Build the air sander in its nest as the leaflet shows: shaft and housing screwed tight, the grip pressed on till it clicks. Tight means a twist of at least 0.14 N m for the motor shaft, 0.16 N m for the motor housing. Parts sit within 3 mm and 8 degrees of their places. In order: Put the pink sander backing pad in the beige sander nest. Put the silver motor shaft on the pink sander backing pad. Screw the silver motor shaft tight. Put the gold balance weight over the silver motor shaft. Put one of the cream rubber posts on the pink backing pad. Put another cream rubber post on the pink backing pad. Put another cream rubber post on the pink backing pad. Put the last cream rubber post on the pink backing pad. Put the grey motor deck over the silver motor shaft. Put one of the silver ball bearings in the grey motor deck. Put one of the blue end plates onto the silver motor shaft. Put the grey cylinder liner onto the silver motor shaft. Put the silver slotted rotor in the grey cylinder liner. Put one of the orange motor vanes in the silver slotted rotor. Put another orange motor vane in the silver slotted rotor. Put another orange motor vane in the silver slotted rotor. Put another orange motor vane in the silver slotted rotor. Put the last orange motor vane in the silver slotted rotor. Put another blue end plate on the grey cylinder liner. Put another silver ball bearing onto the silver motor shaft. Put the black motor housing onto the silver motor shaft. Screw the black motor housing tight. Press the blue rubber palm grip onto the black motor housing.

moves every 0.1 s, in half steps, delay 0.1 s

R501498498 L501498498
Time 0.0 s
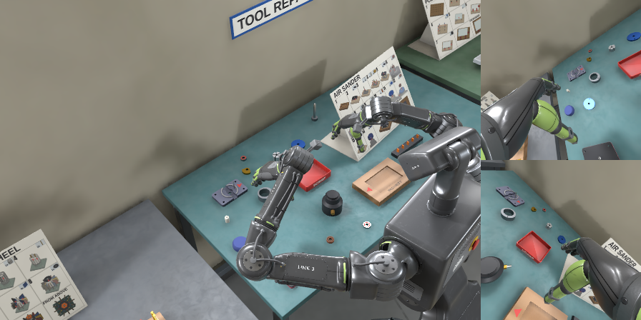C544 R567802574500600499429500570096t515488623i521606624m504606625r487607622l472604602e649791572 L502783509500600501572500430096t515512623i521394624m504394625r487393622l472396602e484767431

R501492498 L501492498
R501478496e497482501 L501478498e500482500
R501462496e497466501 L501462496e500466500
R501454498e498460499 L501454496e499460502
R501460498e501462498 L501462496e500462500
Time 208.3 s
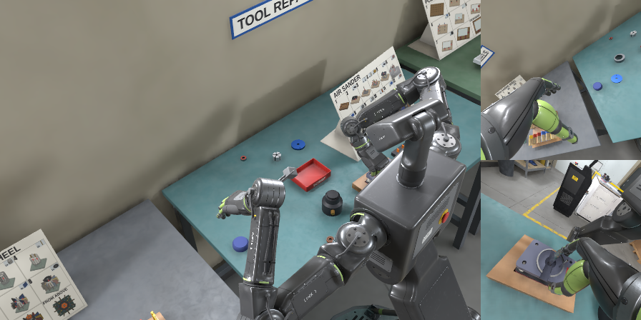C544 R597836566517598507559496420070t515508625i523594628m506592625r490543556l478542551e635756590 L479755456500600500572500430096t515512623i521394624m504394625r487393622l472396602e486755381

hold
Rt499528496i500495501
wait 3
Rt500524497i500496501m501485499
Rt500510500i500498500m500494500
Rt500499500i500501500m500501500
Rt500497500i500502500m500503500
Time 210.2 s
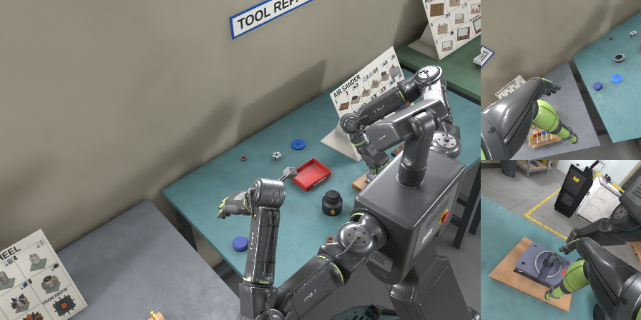C544 R595829566516598509563496423092t515493624i524599626m506601626r490540565l478540558e633753591 L479755457500600500572500430096t515512623i521394624m504394625r487393622l472396602e486755381

R416466510502458501500i500502499
R399472511503448499500
R390478512503442499500l500499501
R388484511502436501500e374480472
R390488512501432503500e377466458
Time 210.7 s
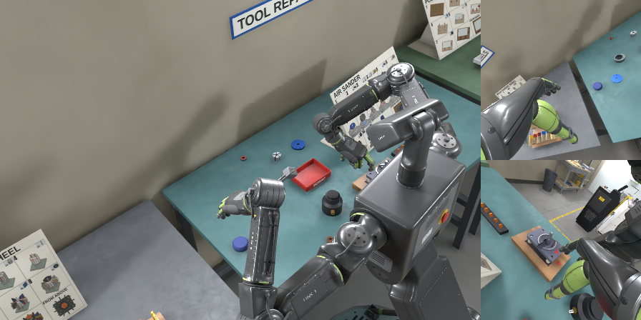C544 R569822569511598516591496458091t515493624i523598627m506601626r490540566l479539559e601748588 L479755457500600500572500430096t515512623i521394624m504394625r487393622l472396602e486756381

R394492511502430501500e395474456
R395494514502428501500e410486455
R397500514501428503500
R399502515501428503500
R399504515501430503500
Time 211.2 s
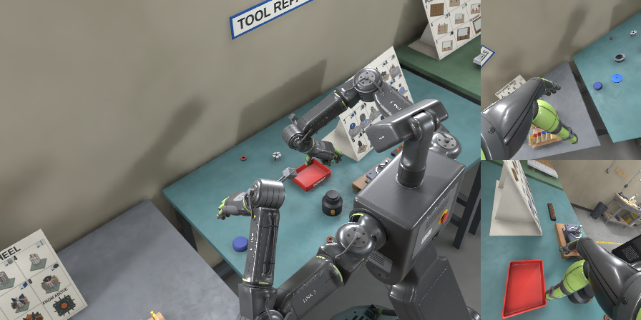C544 R539821573499598519597497523091t515493624i523598627m506601626r490540566l479539560e577745576 L479755456500600500572500430096t515512623i521394624m504394625r487393622l472396602e486756381

R398506517501430504500
R397510516501428504500
R396514518501428503500
R393518519501430503500
R391522521501432504500
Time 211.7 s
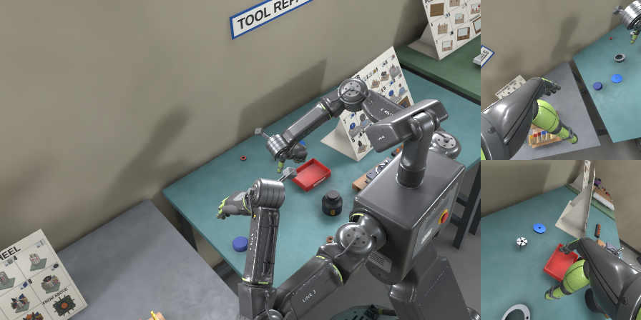C544 R512823576487598514567498574091t515493624i523598627m506601626r490540566l479539560e568746569 L479755456500600500572500430096t515512623i521394624m504394625r487393622l472396602e486755381

R395528520501438504500i501505498
R404534519499446504500
R421540514499456504500e480562484
R443542512501466503500e489570490 Le503500497
R467542509501476503500e498562495
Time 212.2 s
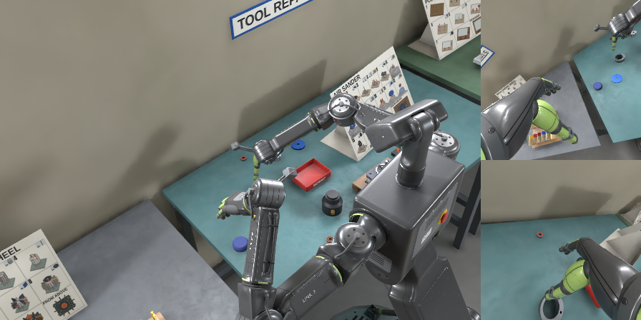C544 R483833580481598503517500599091t515493624i524598627m506601626r490540566l479539560e560760562 L479755456500600500572500430096t515512623i521394624m504394625r487393622l472396602e486755381

R487534508501486503500e504546499
R500518506499494502500
R503504503499498502500
hold
hold
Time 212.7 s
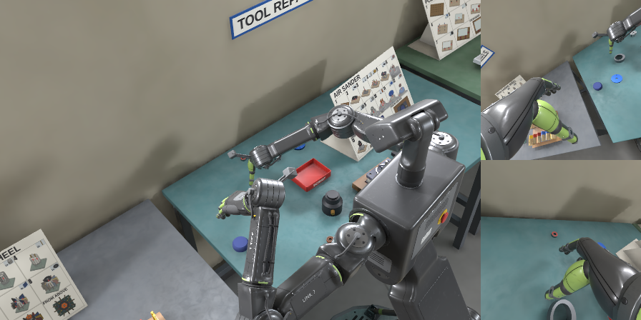C544 R479839581480598502507500600091t515493624i524599627m506601626r490540566l479539560e560766562 L479755456500600500572500430096t515512623i521394624m504394625r487393622l472396602e486755381

hold
hold
R504500501
hold
R504498501
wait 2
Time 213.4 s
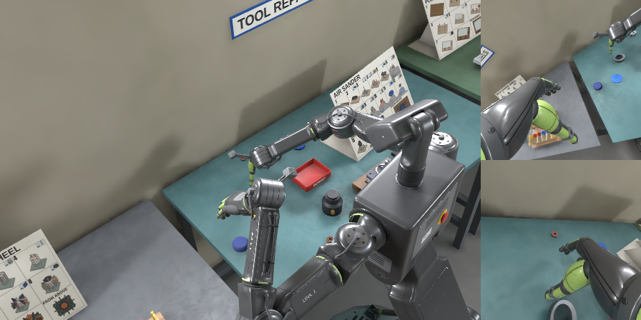C544 R479839581480598502507500600091t515493624i524599627m506601626r490540566l479539560e560766562 L479755456500600500572500430096t515512623i521394624m504394625r487393622l472396602e486755381

B501500500
B507496500
B519489499
B531481499
B540476499
B545473499
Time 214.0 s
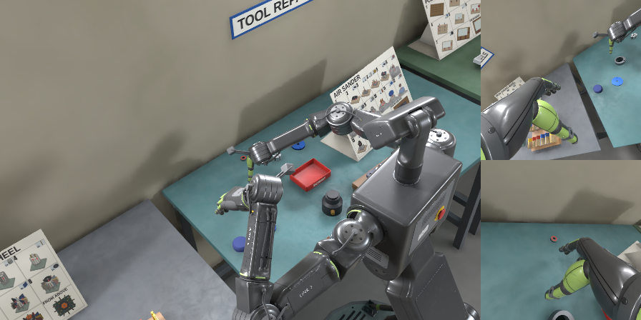C544 R478838588479598502507499600091t515493624i524599627m506601626r490540566l479539560e558766570 L477755462500600501572501430096t515512623i521394624m504394625r487393622l472396602e483755390

B545473499
B540476499
B531482499
B518489499
hold
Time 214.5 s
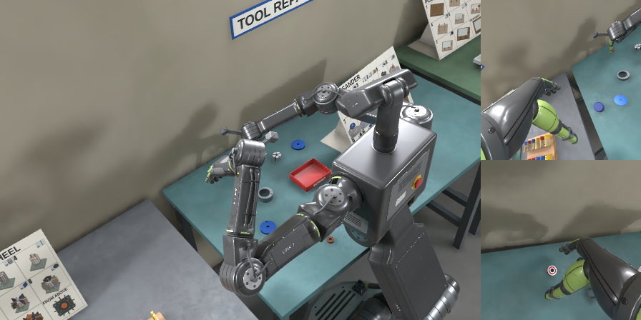C544 R471840617480598501508500600091t515493624i524599627m506601626r490540566l479539560e552766597 L470755492500600500571500430096t515512623i521394624m504394625r487393622l472396602e477756416

hold
hold
hold
hold
hold
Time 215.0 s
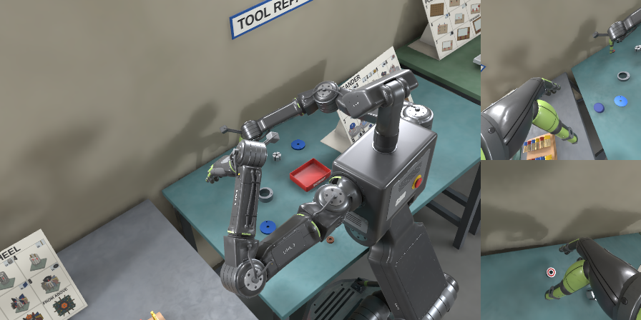C544 R471838615479598502508499600091t515493624i524599627m506601626r490540566l479539560e552766597 L470755490500600501571501430096t515512623i521394624m504394625r487393622l472396602e477756416

hold
hold
hold
hold
R503508499
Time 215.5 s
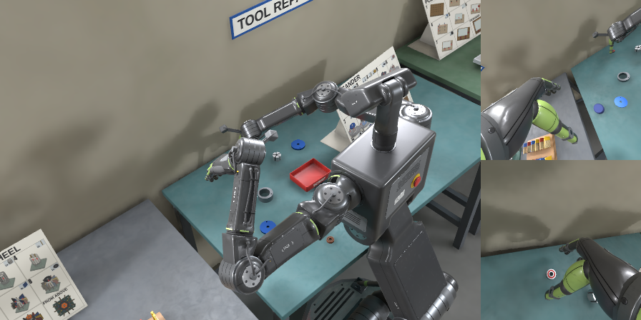C544 R471839616480598502508500600091t515493624i524599627m506601626r490540566l479539560e552766597 L470755491500600500571500430096t515512623i521394624m504394625r487393622l472396602e477755416

R501518498e498524493
R503522497e500526494
R504520499e500520494
R503510499e499516496
Re499506496
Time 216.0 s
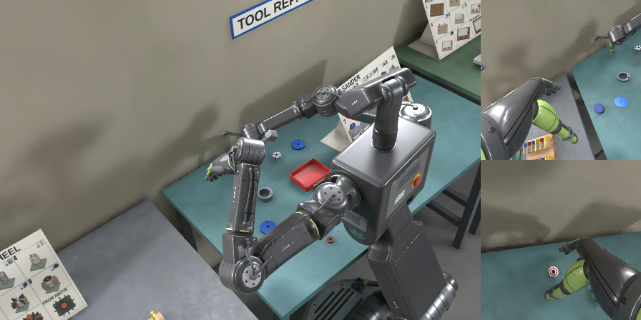C544 R471844616480598502508500600091t515493624i524599627m506601626r490540566l479539560e552771596 L470755492500600500571500430096t515512623i521394624m504394625r487393622l472396602e477755416

hold
hold
R504502499i500502499
Rt500499500i499503499m500493499
Rt500498499i496505498m499471493
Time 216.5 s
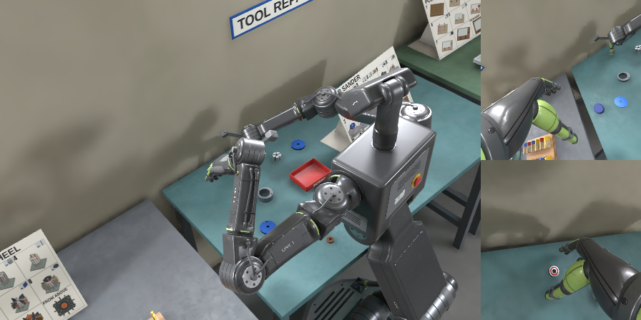C544 R471844616480598502508500600090t515493624i524597627m506601626r490540566l479539560e552771596 L470755492500600500571500430096t515512623i521394624m504394625r487393622l472396602e477755416

Rt500496499i494507497m499450472
Rt500496499i493508497m500454457
Rt500496499m502475462
hold
Rm500498493
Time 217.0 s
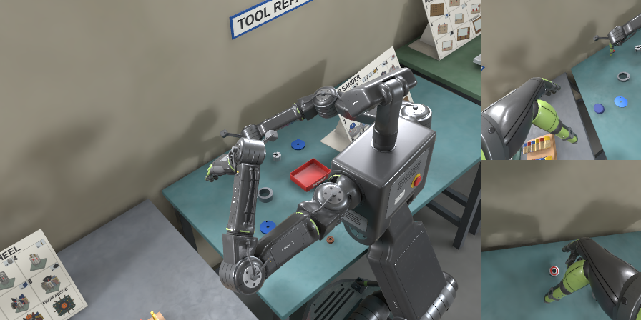C544 R471844616480598502508500600071t515488623i515605624m506544581r490540566l479539560e552771596 L470755492500600500571500430096t515512623i521394624m504394625r487393622l472396602e477755416

Rm500500495
Rt500505502i500495502m500500496
Rt500512502i500488502
Re502514501
Rt500511500i500488496
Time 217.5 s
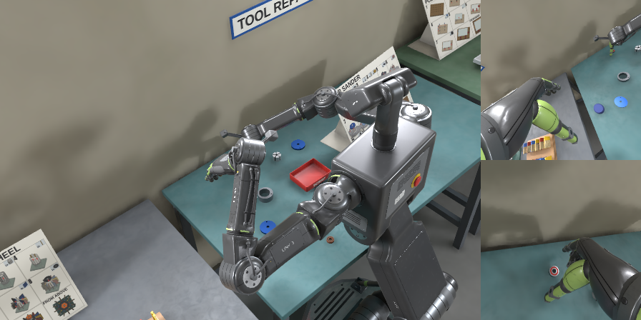C544 R471844616480598502508500600065t515492624i515600625m506544574r490540566l479539560e552771596 L470755492500600500571500430096t515512623i521394624m504394625r487393622l472396602e477755416

R503502499i500490491
R500512500i501487482e500522489
R500532500499500502500t500501497i501489486e501542485
R500540500499500502500t500506493i501491492e498546482
R500538500t500512484i500497498e497540480
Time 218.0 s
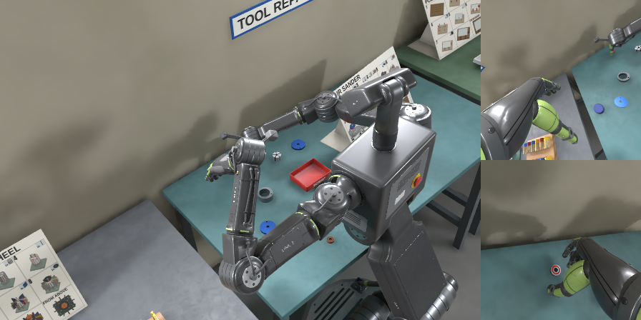C544 R470849616479598501508500600041t515504624i516577608m506544574r490540566l479539560e552780594 L470755492500600500571500430096t515512623i521394624m504394625r487393622l472396602e476755416

R502522501t500511485i500498500e496524486
R503514503t500510489
Rt499499503i500496499
Rt500504502i501492498m500500497r500500498l500501498
Rt500502498i500499500m499500500r499500500l500501500
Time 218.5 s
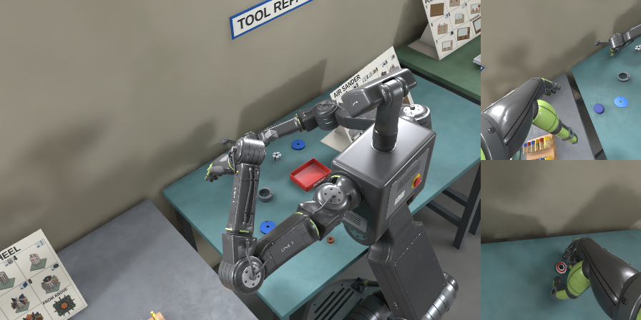C544 R470853616479598501508500600025t515517610i517572607m506544574r490540566l479539560e552782593 L470755492500600500571500430096t515512623i521394624m504394625r487393622l472396602e476755417

Rt501507494i500497499m500500499r500500499l500500499
R503500499t501509494i501495498m500500497r500500497l500500497
R504504499t501499499i500504501m500500501r500500501l500500501
R504508499t500496501i499506502
R504510499m500500503r500500502l500500502
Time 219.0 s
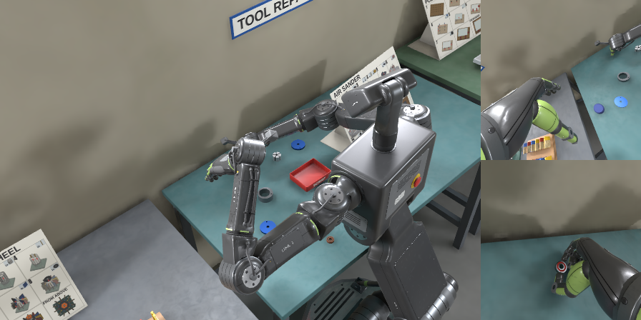C544 R470854616479598501508500600018t517523605i517570607m506543572r490540565l478539558e552783592 L470755492500600500571500430096t515512623i521394624m504394625r487393622l472396602e476755416

R504498499r500500501
Rl501500500
R502498501t500498501
hold
Ri500501500
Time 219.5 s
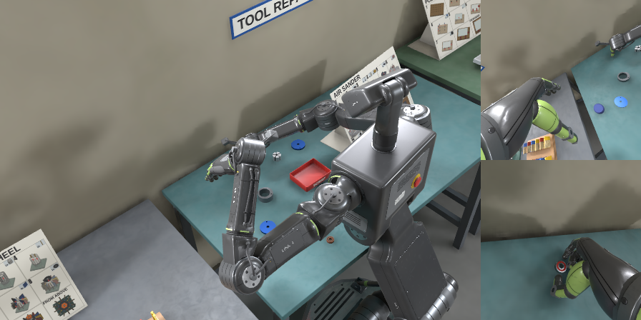C544 R470854616479598501508500600023t516520606i517573608m506544574r490540566l479539560e552783592 L470755492500600500571500430096t515512623i521394624m504394625r487393622l472396602e476755416

hold
Rt500500501i500499500
Rt501505500i501495500
hold
Ri501495500
Rt500502500i500495500
Rt500502500i500495500
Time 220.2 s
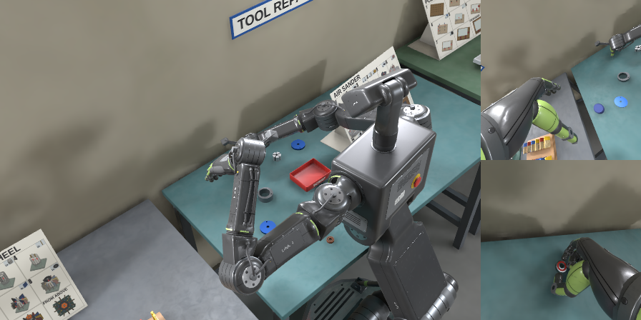C544 R470854615479598501508500600015t517525606i518567608m506544574r490540566l479539560e552783592 L470755492500600500571500430096t515512623i521394624m504394625r487393622l472396602e476755416

Rt500502500i500495500
Rt500503500i500495500
Rt499500500i500499499
R502500501t500502499i501497498m500500498r500501498l500500499
Rt500504499i501496498m500500497r500500497l500500497
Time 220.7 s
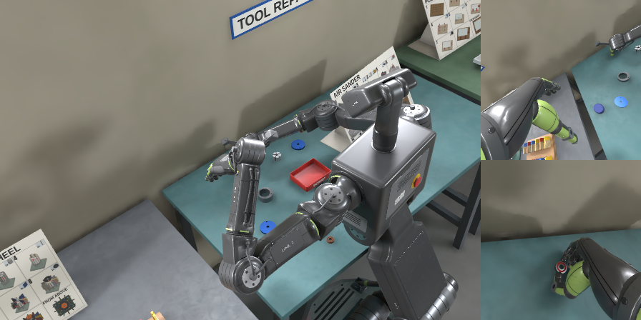C544 R470854616479598501508500600013t517526606i518564608m506543574r490540566l479539560e552783592 L470755492500600500571500430096t515512623i521394624m504394625r487393622l472396602e476755416

Rm500500497r500500497
Rt501504499i501495498m500500497r500500497l501500497
Rm500500497r500500497
R504500501m500500497r500500497l501501498
R502498501t500503499m500500497r500500497l500500498
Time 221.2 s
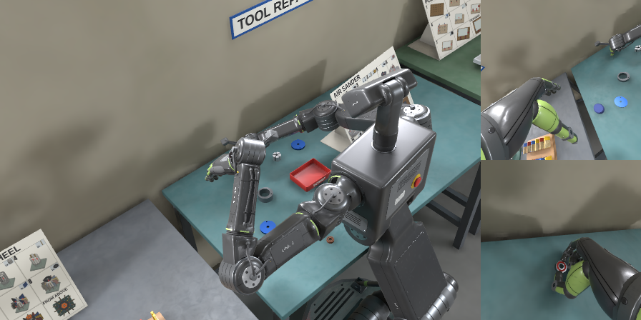C544 R470854616479598501508500600011t518528606i518564608m506544569r490540561l479540556e552783592 L470755492500600500571500430096t515512623i521394624m504394625r487393622l472396602e476755417

R503490499
R504476499m500500497r500501497l500500498
R506454502500498500500t499501499i500496499e510486519
R506432500500496500500t500500499m500501499r500502499l500501499e514474526
R512412502500494500500m500500501r499501501l500501501
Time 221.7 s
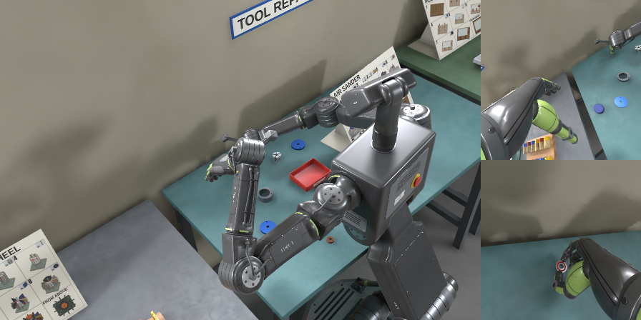C544 R470848616479598501507500600011t517528607i518564608m506544565r490541558l479540553e553781595 L470755492500600500571500430096t515512623i521394624m504394625r487393622l472396602e476755416

R518400502500492500500m500500502
R524396504500492500500t500502499r500500502l500500501
R532398505500490500500i501496498r500500501
R540400506498488499500t500503499i501495498m500500499r500500499
R549402507498488499500r500501498l500500499
